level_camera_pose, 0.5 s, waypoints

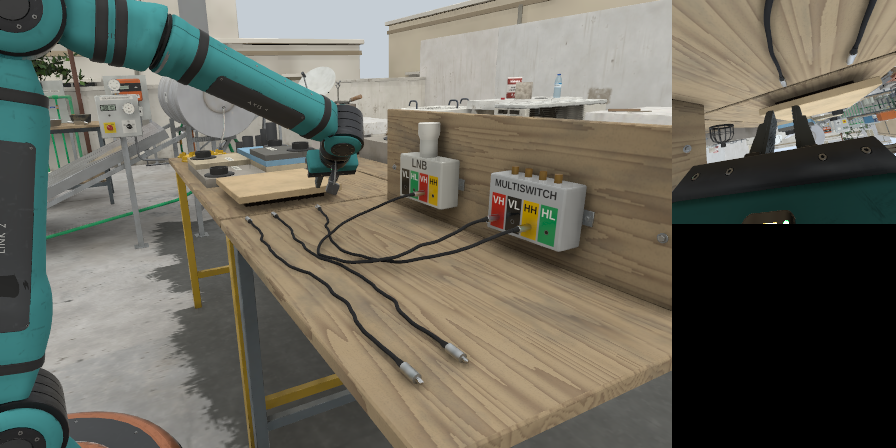R -35 227 1086, -20 62 76, -97 -1 -25, 23. Camera 317, -1 30 96, 100 3 0
R491557522480562576403499475023

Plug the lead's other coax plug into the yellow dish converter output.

R488564529477561576404499472023
